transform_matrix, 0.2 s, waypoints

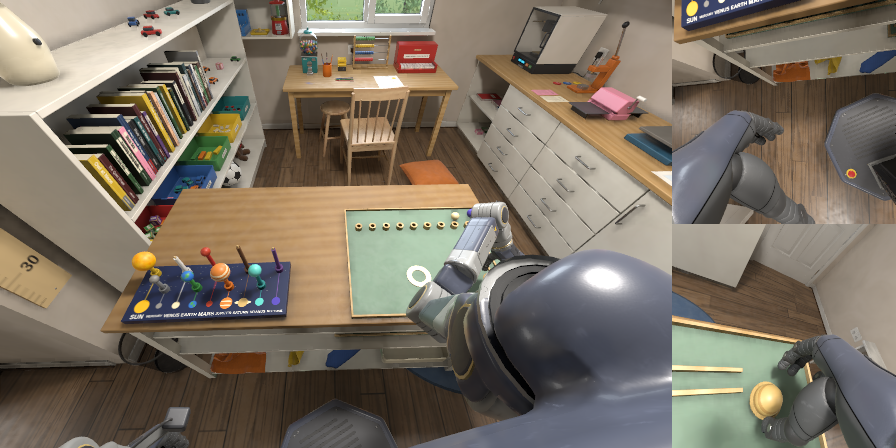R 239 -657 62, 0 0 -100, -83 -56 0, 59, tips 15 10 124, 24 84 126, 6 84 125, -10 40 66, -21 39 59. L 187 213 136, -52 -9 -85, -84 -14 53, 96, tips 15 12 123, 21 -106 124, 4 -106 125, -13 -107 122, -28 -104 102. Base. Head -26 48. Camera 102 -37 728, 60 -30 -74, -45 -90 0
right matrix: 0.561 -0.828 0.003 0.239 -0.828 -0.561 0.003 -0.657 0.000 -0.004 -1.000 0.062; gripper: 0.059; thumb: 0.015 0.010 0.124; index: 0.024 0.084 0.126; middle: 0.006 0.084 0.125; ring: -0.010 0.040 0.066; little: -0.021 0.039 0.059
left matrix: 0.171 -0.836 -0.521 0.187 -0.985 -0.145 -0.092 0.213 0.001 0.529 -0.848 0.136; gripper: 0.096; thumb: 0.015 0.012 0.123; index: 0.021 -0.106 0.124; middle: 0.004 -0.106 0.125; ring: -0.013 -0.107 0.122; little: -0.028 -0.104 0.102
base: 0.000 0.000 0.000
head: -0.461 0.837

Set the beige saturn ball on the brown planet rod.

right matrix: 0.562 -0.827 0.001 0.240 -0.827 -0.562 0.000 -0.653 0.000 -0.001 -1.000 0.050
left matrix: 0.171 -0.837 -0.520 0.187 -0.985 -0.144 -0.093 0.213 0.002 0.529 -0.849 0.136
head: -0.460 0.837
